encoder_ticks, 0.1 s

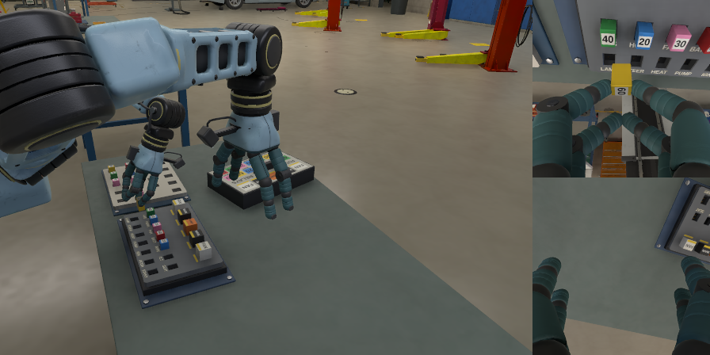R joints 26 121 -17 123 -60 85 110, 332 -397 274, 0 0 -100, 0 100 0, 112, tips 19 -66 131, 19 66 131, -19 66 131, -19 -66 131. L joints 89 15 -104 97 -68 86 -26, 316 16 89, -43 11 -89, -24 -97 0, 14, tips 19 15 130, 19 -15 131, -19 -5 128, -19 8 128. Torso joints 706. Base. Camera -56 -840 599, 61 64 -46, 73 -68 2
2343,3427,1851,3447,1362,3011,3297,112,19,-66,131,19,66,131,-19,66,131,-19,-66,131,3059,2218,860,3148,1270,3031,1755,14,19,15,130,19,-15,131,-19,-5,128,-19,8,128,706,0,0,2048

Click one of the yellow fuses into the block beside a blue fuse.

2344,3427,1851,3447,1362,3011,3296,112,19,-66,131,19,66,131,-19,66,131,-19,-66,131,3048,2199,873,3136,1286,2973,1892,0,19,7,128,19,-2,126,-19,-3,126,-19,4,126,706,0,0,2048
